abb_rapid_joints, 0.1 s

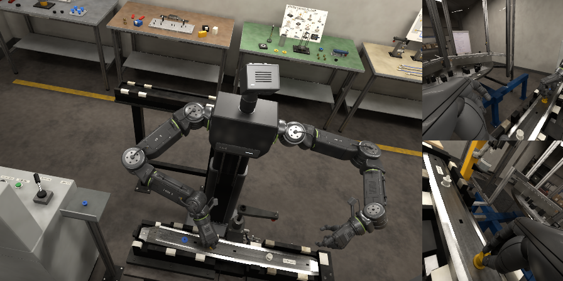R joints 68 43 -87 116 45 -51 50, 481 -34 166, 0 15 -99, 81 58 9, 0, tips 12 32 105, 20 46 106, 5 44 106, -8 36 48, -18 35 44. L joints 57 88 -55 100 141 -57 -18, 458 330 342, -14 -64 -76, -90 40 -17, 41, tips 13 -3 98, 13 -76 99, 5 -37 62, -8 -33 55, -18 -33 50. Torso joints 939. Base. Camera 978 -84 1287, -68 -3 -73, -16 98 11
T_ROB_R: MoveAbsJ [67.9,42.9,-86.6,116.0,44.9,-50.7,49.8], vmax, fine, tool0;
T_ROB_R: g_MoveTo 0.2;
T_ROB_R: Set_thumb [12.3,32.2,104.8];
T_ROB_R: Set_index [19.9,45.8,106.3];
T_ROB_R: Set_middle [5.2,44.2,105.6];
T_ROB_R: Set_ring [-8.5,35.5,48.3];
T_ROB_R: Set_little [-17.9,34.7,43.8];
T_ROB_L: MoveAbsJ [56.6,88.3,-55.1,99.8,141.0,-56.6,-18.4], vmax, fine, tool0;
T_ROB_L: g_MoveTo 40.6;
T_ROB_L: Set_thumb [12.5,-3.1,97.8];
T_ROB_L: Set_index [12.5,-76.0,98.8];
T_ROB_L: Set_middle [5.3,-36.6,62.4];
T_ROB_L: Set_ring [-8.2,-33.4,55.2];
T_ROB_L: Set_little [-17.8,-33.0,50.1];
Set_torso [939.0];
Set_base [0.0,0.0,0.0];

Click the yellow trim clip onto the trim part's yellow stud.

T_ROB_R: MoveAbsJ [67.1,42.7,-86.8,115.2,44.2,-50.0,49.7], vmax, fine, tool0;
T_ROB_R: g_MoveTo 0.0;
T_ROB_R: Set_thumb [13.5,40.4,101.6];
T_ROB_R: Set_index [18.6,40.6,104.5];
T_ROB_R: Set_middle [5.0,40.8,104.1];
T_ROB_R: Set_ring [-8.8,34.9,48.7];
T_ROB_R: Set_little [-17.3,34.2,44.3];
T_ROB_L: MoveAbsJ [56.7,88.0,-55.1,99.5,140.9,-56.7,-18.3], vmax, fine, tool0;
T_ROB_L: g_MoveTo 40.3;
T_ROB_L: Set_thumb [12.1,-3.0,97.9];
T_ROB_L: Set_index [13.2,-75.8,99.0];
T_ROB_L: Set_middle [5.3,-36.6,62.5];
T_ROB_L: Set_ring [-8.2,-33.5,54.5];
T_ROB_L: Set_little [-17.4,-33.1,49.6];
